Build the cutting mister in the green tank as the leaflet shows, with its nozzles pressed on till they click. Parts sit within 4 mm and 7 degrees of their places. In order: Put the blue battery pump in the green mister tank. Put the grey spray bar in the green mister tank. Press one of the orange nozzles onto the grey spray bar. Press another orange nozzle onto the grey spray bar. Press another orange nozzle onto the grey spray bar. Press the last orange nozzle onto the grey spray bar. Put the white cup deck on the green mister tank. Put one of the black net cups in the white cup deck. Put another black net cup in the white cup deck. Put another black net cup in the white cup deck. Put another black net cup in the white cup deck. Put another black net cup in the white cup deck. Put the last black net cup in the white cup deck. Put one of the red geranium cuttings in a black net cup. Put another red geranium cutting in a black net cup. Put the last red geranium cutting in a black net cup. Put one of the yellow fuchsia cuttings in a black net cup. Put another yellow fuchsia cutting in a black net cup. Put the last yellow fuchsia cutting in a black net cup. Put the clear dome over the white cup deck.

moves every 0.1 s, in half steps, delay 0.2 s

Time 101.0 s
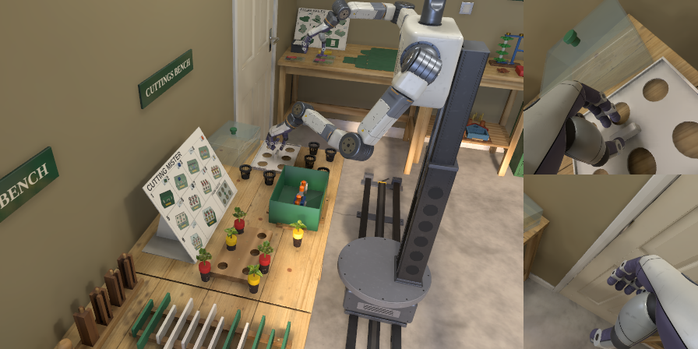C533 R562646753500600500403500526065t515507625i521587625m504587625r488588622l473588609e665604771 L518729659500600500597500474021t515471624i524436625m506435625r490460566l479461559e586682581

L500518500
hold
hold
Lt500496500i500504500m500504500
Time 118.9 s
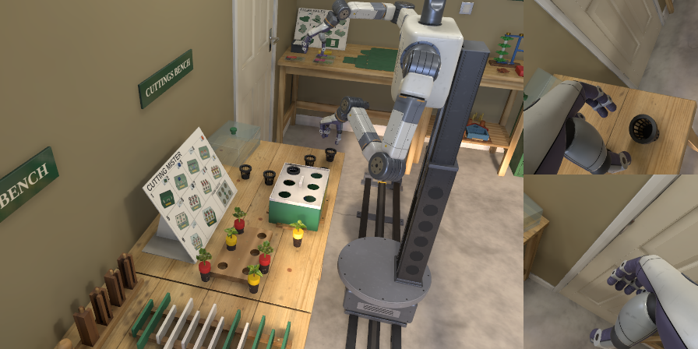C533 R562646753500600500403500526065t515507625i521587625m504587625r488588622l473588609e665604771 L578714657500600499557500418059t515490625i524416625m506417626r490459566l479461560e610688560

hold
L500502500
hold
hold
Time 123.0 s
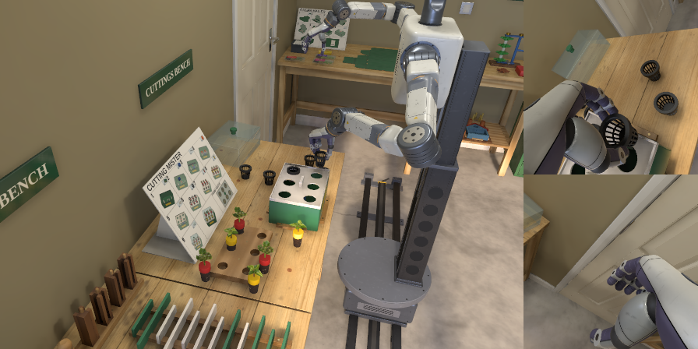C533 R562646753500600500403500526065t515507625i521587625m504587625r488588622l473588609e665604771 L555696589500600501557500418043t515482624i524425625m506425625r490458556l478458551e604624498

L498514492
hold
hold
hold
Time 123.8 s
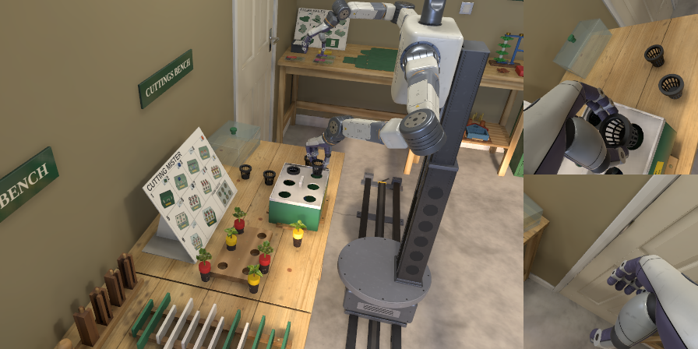C533 R562646753500600500403500526065t515507625i521587625m504587625r488588622l473588609e665604771 L553700585500600501557500418043t515482624i524425625m506425625r490458556l478458551e605624498

L500526500
L500540500
L500548500
L500544500
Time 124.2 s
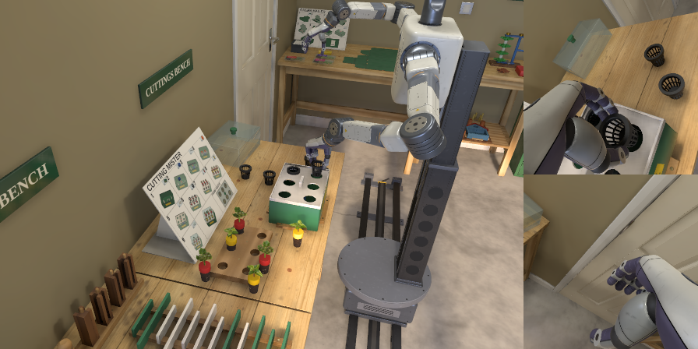C533 R562646753500600500403500526065t515507625i521587625m504587625r488588622l473588609e665604771 L553704586499600500557501418043t515482624i524425625m506425625r490458556l478458551e607630499

L500532500
L500518500
hold
hold
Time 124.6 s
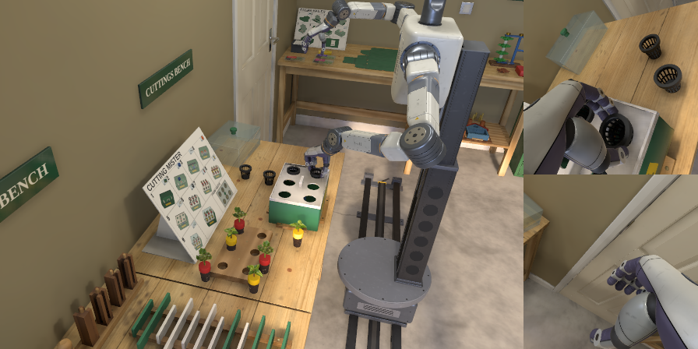C533 R562646753500600500403500526065t515507625i521587625m504587625r488588622l473588609e665604771 L553712586499600501557501418043t515482624i524425625m506425625r490458556l478458551e608636500

hold
Lt501494500i500503500m500503500
Lt499500500i500501500m500501500
Lt500502500i500498500m500498500
Lt500504500i500496500m500496500
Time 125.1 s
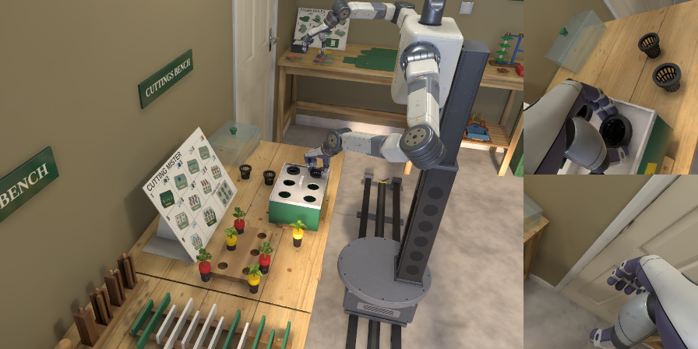C533 R562646753500600500403500526065t515507625i521587625m504587625r488588622l473588609e665604771 L553712586499600500557501418043t516483625i524425625m506425626r490458556l478458551e608636500

Lt500505500i500494500m500494500r500501502l500501501
Lt500505500r500503503l501502505
Lr500501506l500501504
Lr500500504l501502504
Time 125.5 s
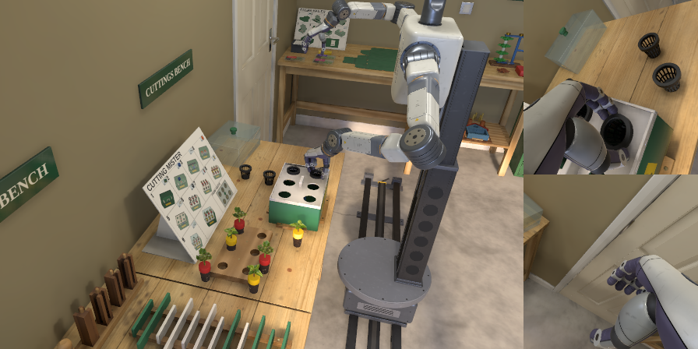C533 R562646753500600500403500526065t515507625i521587625m504587625r488588622l473588609e665604771 L553712586499600500557501418053t515487625i524420625m506419626r490459557l478459551e608636500

L500488504r500500503l500501504
L500466512r500500502l501501504
L499460538t500501500i500498500m500499500r500500502l500500502
L500478574r500500502l500500502
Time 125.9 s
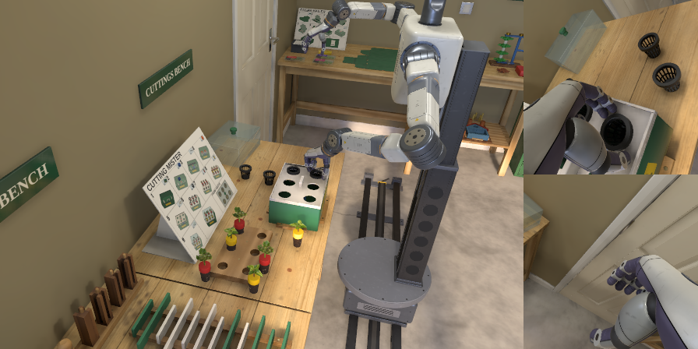C533 R562646753500600500403500526065t515507625i521587625m504587625r488588622l473588609e665604771 L553711586499600500557501418057t515490625i524418625m506418626r490460563l478461557e608635500

L502498604m500499500r500500502l500500501
L499504616r500500502
L499504618
L499504616
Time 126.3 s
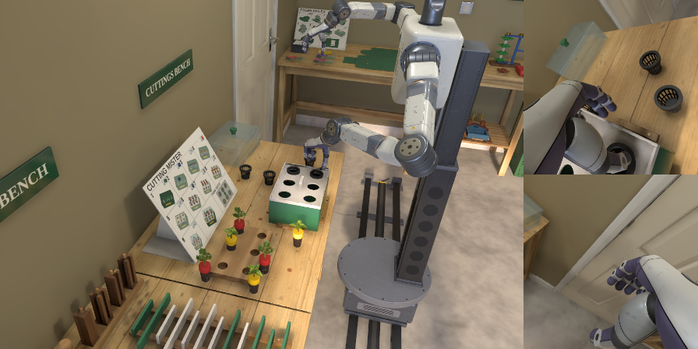C533 R562646753500600500403500526065t515507625i521587625m504587625r488588622l473588609e665604771 L554707602499600500557501418059t515490625i524417625m506417626r490460565l478461560e606656512

L499506614
L499506612500500500500t500499500
L500518608
L500540598
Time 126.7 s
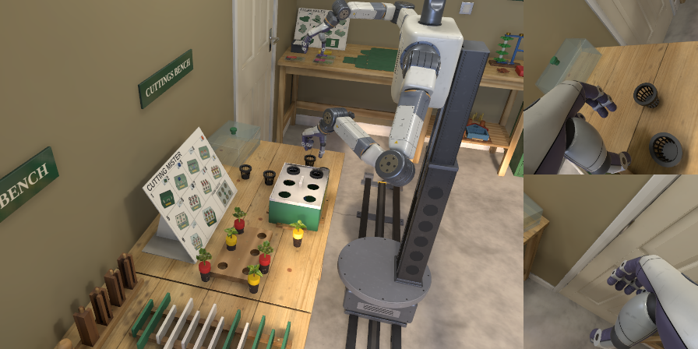C533 R562646753500600500403500526065t515507625i521587625m504587625r488588622l473588609e665604771 L553708625499600500557501418059t515490625i524416625m506417626r490460566l478461560e600674533

L500558570500500500500
L503564536
L502550510500500500500
L500526500
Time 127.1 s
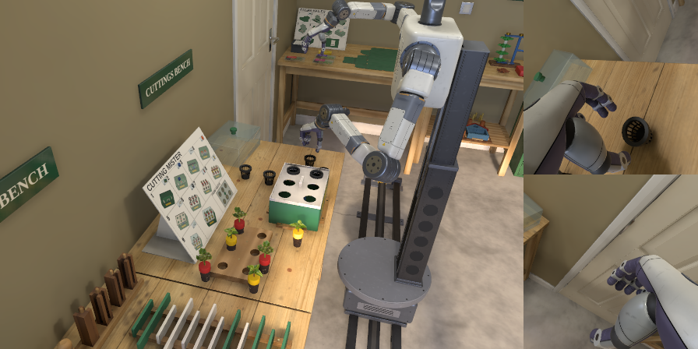C533 R562647754500600500403500526065t515507625i521587625m504587625r488588622l473588609e665604771 L554716642500600500557500418058t515490625i524416625m506417626r490460566l478461560e600682547

hold
L500500500
hold
L500502500
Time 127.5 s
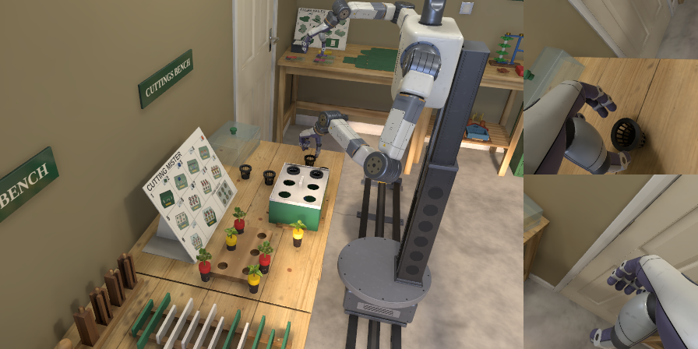C533 R562646753500600500403500526065t515507625i521587625m504587625r488588622l473588609e665604771 L554721643500600500557500418058t515490625i524416625m506417626r490460566l478461560e601682548

L500516498
L502530498
L502538500
L500534500
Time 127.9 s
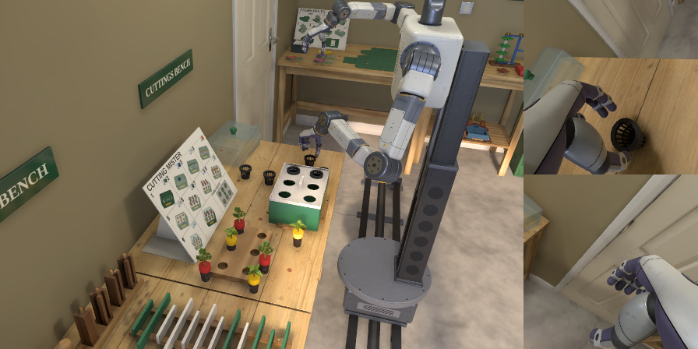C533 R562646753500600500403500526065t515507625i521587625m504587625r488588622l473588609e665604771 L554723642500600500557500418058t515490625i524416625m506417626r490460566l478461560e602682548

L500522500
hold
hold
Lt500494500i499506500m500506500
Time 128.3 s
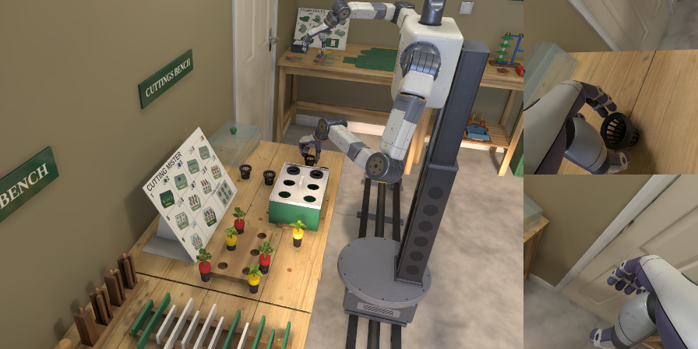C533 R562646753500600500403500526065t515507625i521587625m504587625r488588622l473588609e665604771 L554729642500600500557500418058t515490625i524416625m506417626r490460566l478461560e603683548

Lt500499500i499501500m500501500
Lt500494499i500503500m500503499r500500499l500500499
Lt500496500i500505500m500505500r499500500l501500500
Lt500496500i500505500m500505500r500500501
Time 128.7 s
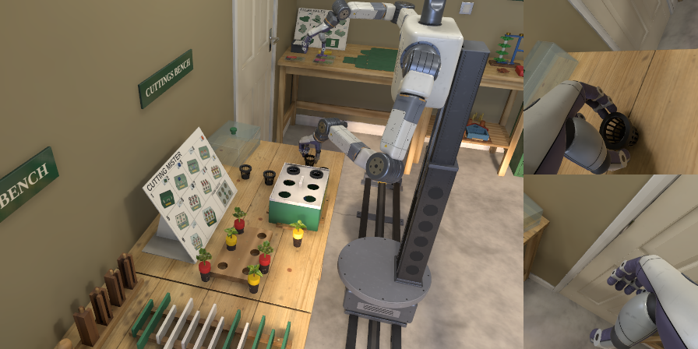C533 R562646753500600500403500526065t515507625i521587625m504587625r488588622l473588609e665604771 L554729642500600500557500418052t515486624i523419625m506420625r490460566l478461559e603683548

Lt500501500i500505500m501500500r500500501
Li500502500m500501500
Lt500495500m500503500r500500499
Lt500489499i500503500m500505499r500500497l500500498
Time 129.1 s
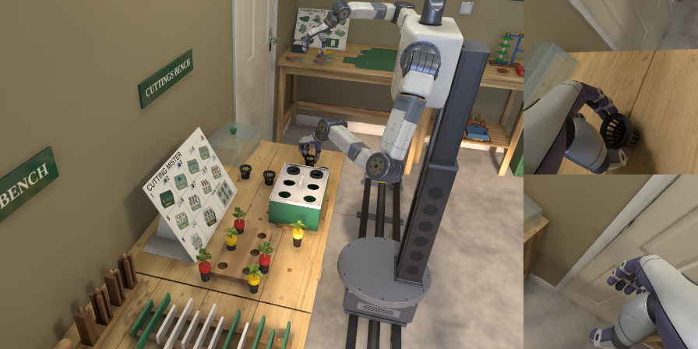C533 R562646753500600500403500526065t515507625i521587625m504587625r488588622l473588609e665604771 L554729642500600500557500418047t515485624i524424625m507423625r490460566l479461560e603683548

Lt501487498i500504499m500506498l500500497
L500496500i499505499r500500497
L500476500t501488498i499507499m500507498r500500497l501499497
L500448500r500500497
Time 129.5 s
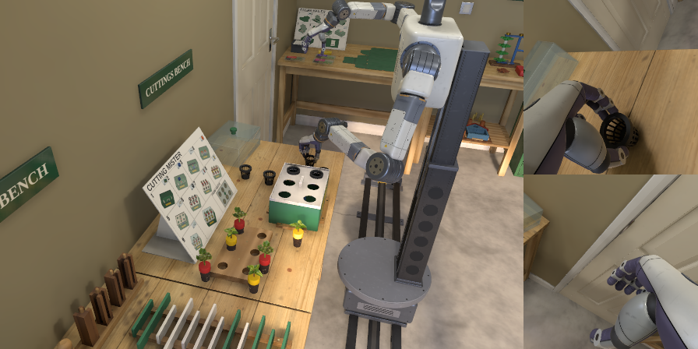C533 R562646753500600500403500526065t515507625i521587625m504587625r488588622l473588609e665604771 L554729642500600500557500418043t515482624i524424625m506424625r490460563l479461557e603683548

L500416502r500500497l501499498
L500396498r500500497l500500498
L494388488500502500500
L489394472500504500500i499506499r500499497l500500498
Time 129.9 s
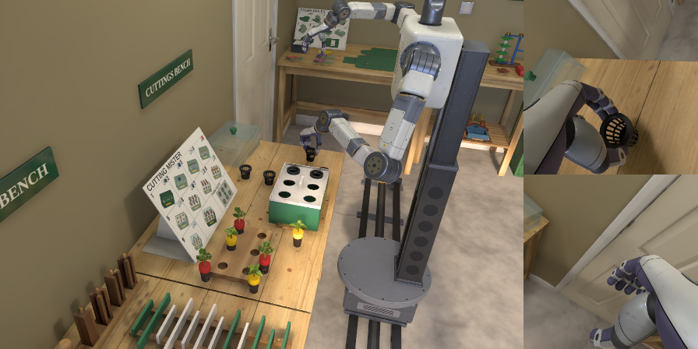C533 R562646753500600500403500526065t515507625i521587625m504587625r488588622l473588609e665604771 L554714642499600500557500418043t515482624i524425625m506424625r490460560l479460554e599681548

L477416443500508498500
L468442417500512498500
L460468397500514500500r499499499l500499499
L458488391500516500500
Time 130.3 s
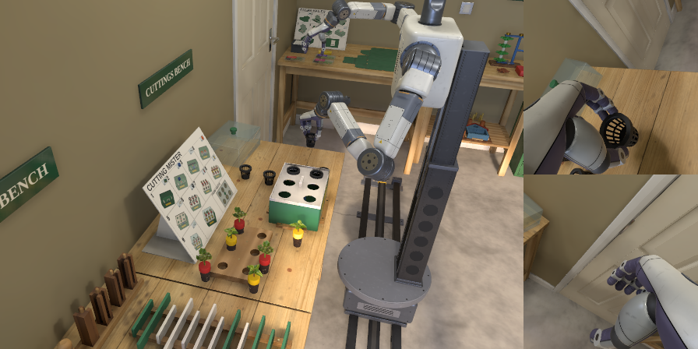C533 R562647753500600500403500526065t515507625i521587625m504587625r488588622l473588609e665604771 L550697632500600500553500415043t515482624i523425625m506424625r490459557l479460552e592674539

L459498389500516500500
L456498391500516500500r500498499l500499499
L456496391498516498500
L456496393500516498500
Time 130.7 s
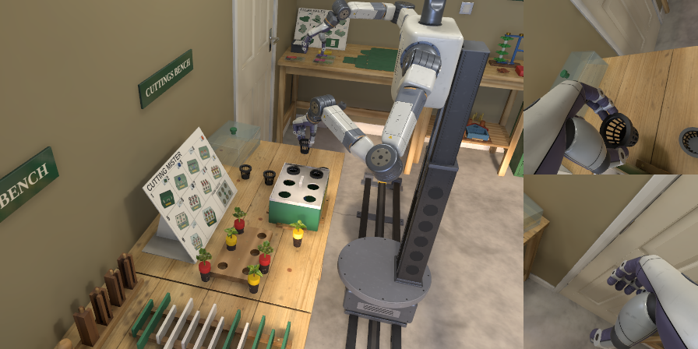C533 R562646753500600500403500526065t515507625i521587625m504587625r488588622l473588609e665604771 L542695610499600500543501410043t515482624i523425625m506424625r490458556l478459551e594659520

L459498389500516500500
L458498391500514500500
L458498391498514500500
L460504397500514500500
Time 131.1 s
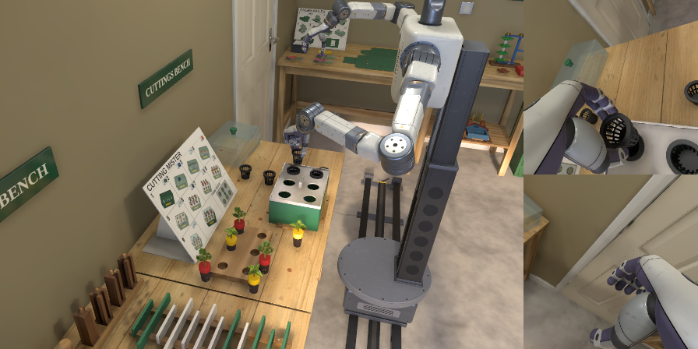C533 R562646753500600500403500526065t515507625i521587625m504587625r488588622l473588609e665604771 L534694591500600500535500406043t515482624i523425625m506424625r490457556l478458550e596648510

L472524423500512500500
L483540456500508500500
L494534484
hold
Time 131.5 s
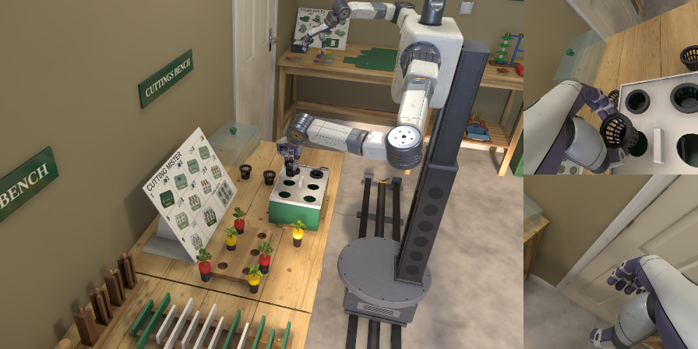C533 R562646753500600500403500526065t515507625i521587625m504587625r488588622l473588609e665604771 L527698573500600500526500403043t515482624i523425625m506424625r490457556l478458550e598640505

hold
hold
L500500502
hold
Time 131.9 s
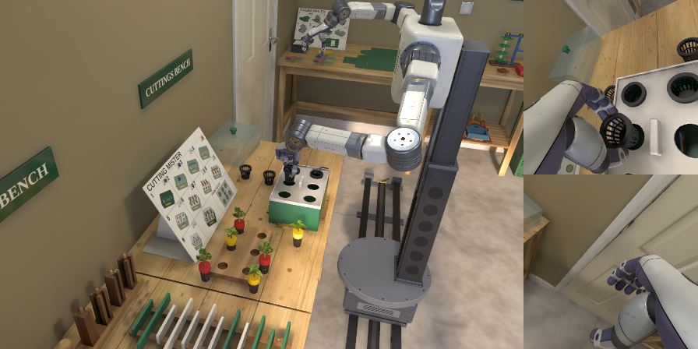C533 R562646753500600500403500526065t515507625i521587625m504587625r488588622l473588609e665604771 L526700572500600500526500403043t515482624i523425625m506424625r490457556l478458550e598641506

L498508502
L498516502502500500500
L498530502
L500542500
L500548500
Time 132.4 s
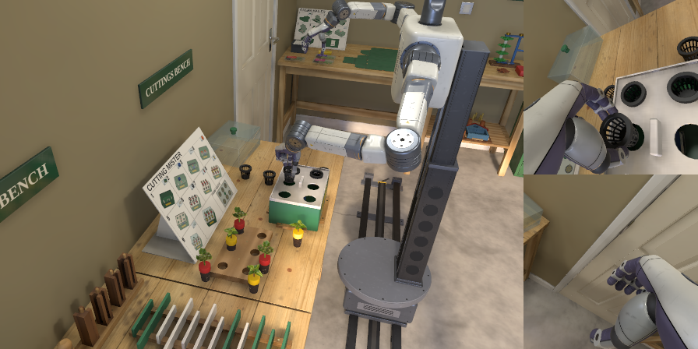C533 R562646753500600500403500526065t515507625i521587625m504587625r488588622l473588609e665604771 L526702573500600501526501403043t515482624i523425625m506424625r490457556l478458550e598643507

L500544500
L500532500
L500518500
hold
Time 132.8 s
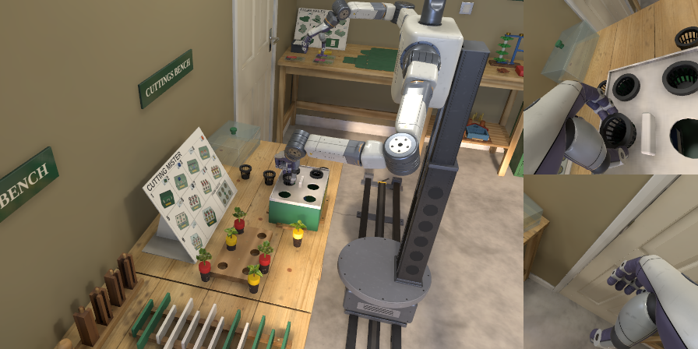C533 R562646753500600500403500526065t515507625i521587625m504587625r488588622l473588609e665604771 L526711573500600501526501403043t515482624i523425625m506424625r490457556l478458550e599648509

L500502500
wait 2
Lt500494500i500503500m500503500
Lt499500500i500501500m500501500
Lt500502500i500498500m500498500
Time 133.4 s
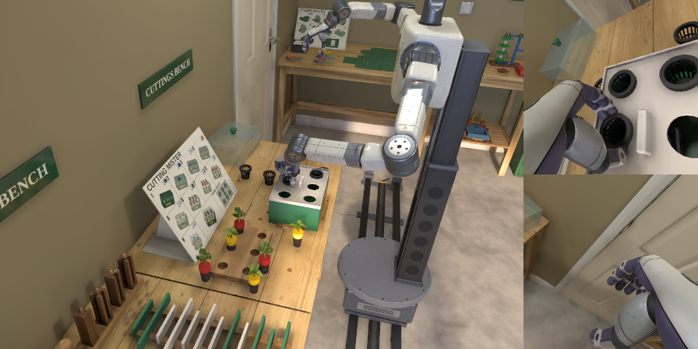C533 R562646753500600500403500526065t515507625i521587625m504587625r488588622l473588609e665604771 L526712573500600501526501403043t515482624i523425625m506424625r490457556l478458550e599648509

Lt500504500i500496500m500496500
Lt500504500i500495500m500495500
Lm500497500
hold
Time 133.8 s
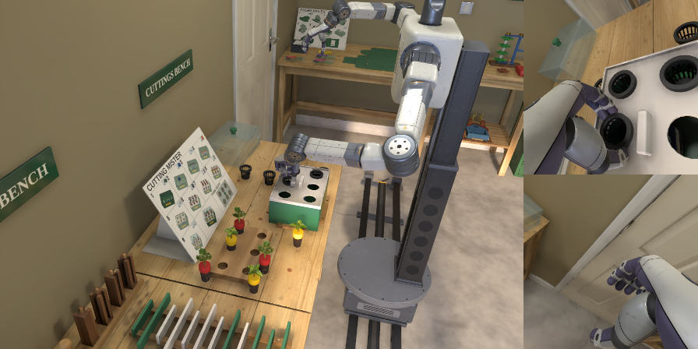C533 R562646753500600500403500526065t515507625i521587625m504587625r488588622l473588609e665604771 L526712573500600501526501403050t515486624i524422626m507421625r490457556l478458550e599648509

Lt501502500
L500486500
L500460500
L512444514500498500500t500501500i500498500m500498500r500502504l500501504
L531448535500494500500t499501500r500501504l500501503
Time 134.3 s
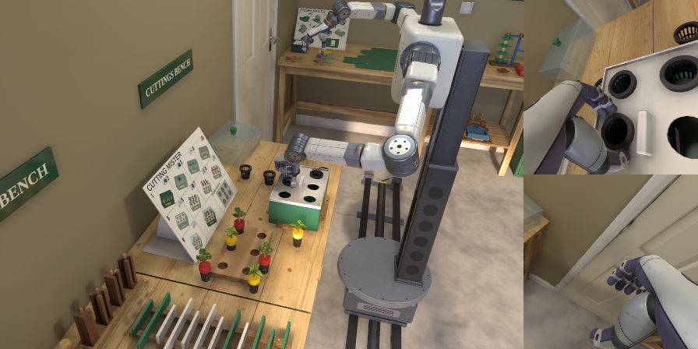C533 R562646753500600500403500526065t515507625i521587625m504587625r488588622l473588609e665604771 L526711573500600501526501403055t516489624i524419626m507419625r490457556l478458550e599647508

L553470559500490498500i500498500r500502507l501502505
L564494573500488500500r500501504l500501502
L570510582500486500500r500500503l500500502e518524506
L570516584500486500500r500500502l500500502
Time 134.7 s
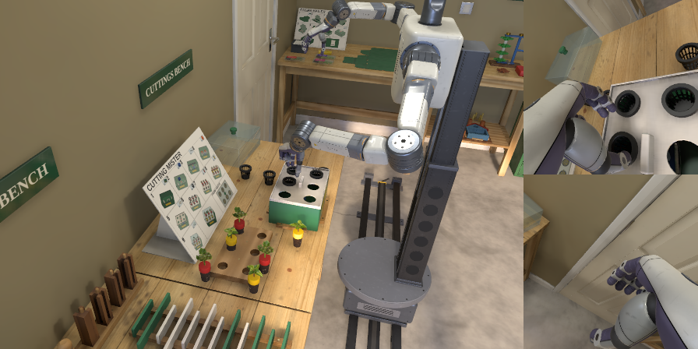C533 R562646753500600500403500526065t515507625i521587625m504587625r488588622l473588609e665604771 L533702581500600501530501405058t515490624i524417626m507417625r490459562l478460555e600643506

L570516582500486498500r500500502
L572514584500486500500r500500502
L572516582500486500500r500500502l501500502
L570516582500486500500
